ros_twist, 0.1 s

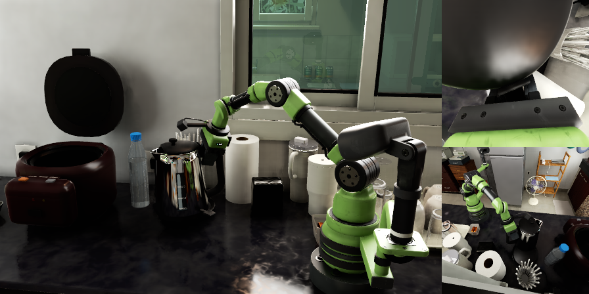R 390 -267 197, 34 -21 -92, 38 -86 34, 26. Camera 165 946 638, 14 -94 -31, -99 -15 0

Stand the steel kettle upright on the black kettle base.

twist: {linear: {x: -0.020, y: -0.048, z: -0.008}, angular: {x: 0.01, y: 0.03, z: -0.65}}
gripper: {position: 0.000}
